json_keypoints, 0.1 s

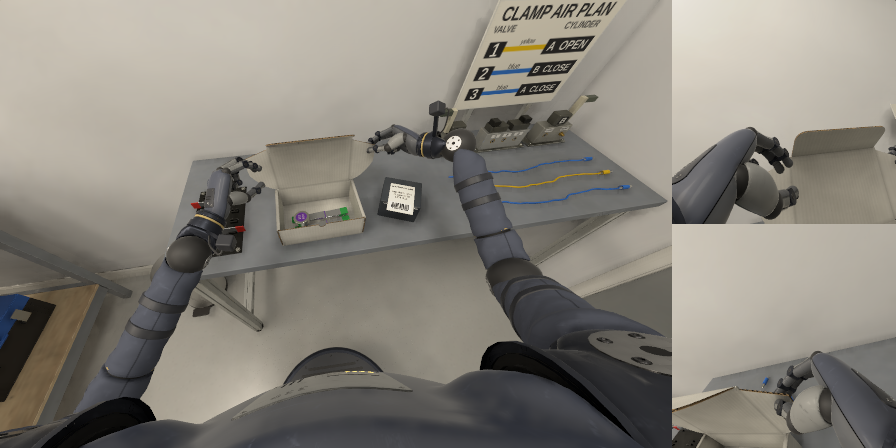R 650 -173 1045, 8 88 -47, 100 -9 0, 0, tips 15 43 122, 23 54 124, 9 55 124, -10 43 56, -22 42 51. L 547 129 1064, 68 -62 -39, -58 -14 -80, 23, tips 15 -28 124, 24 -66 125, 6 -66 125, -10 -40 66, -21 -39 59. Camera 122 -9 1435, 58 -7 -81, -12 -99 0
{"right": {"points": [639.7, -278.5, 1100.8, 639.6, -172.1, 1044.5, 659.5, -174.0, 1044.5], "thumb": [14.9, 42.7, 122.0], "index": [22.6, 54.0, 123.7], "middle": [8.6, 55.2, 123.6], "ring": [-10.1, 43.1, 55.7], "little": [-22.0, 41.9, 51.0]}, "left": {"points": [464.5, 202.9, 1110.3, 534.0, 125.5, 1046.7, 559.0, 131.7, 1081.1], "thumb": [14.9, -27.8, 124.4], "index": [23.5, -65.7, 125.1], "middle": [6.0, -65.9, 125.2], "ring": [-9.8, -40.4, 66.1], "little": [-21.5, -39.3, 59.3]}}

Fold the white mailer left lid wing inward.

{"right": {"points": [640.2, -278.3, 1100.9, 640.0, -171.8, 1044.5, 659.9, -173.7, 1044.5], "thumb": [19.1, 70.7, 106.9], "index": [20.1, 40.0, 116.8], "middle": [5.5, 42.1, 116.5], "ring": [-10.2, 43.2, 55.3], "little": [-21.6, 42.0, 51.1]}, "left": {"points": [491.1, 227.5, 1123.8, 545.9, 144.2, 1053.7, 577.8, 153.3, 1081.0], "thumb": [14.8, -27.7, 124.4], "index": [23.6, -65.7, 125.2], "middle": [6.0, -66.0, 125.2], "ring": [-9.8, -40.5, 66.0], "little": [-21.2, -39.4, 58.8]}}
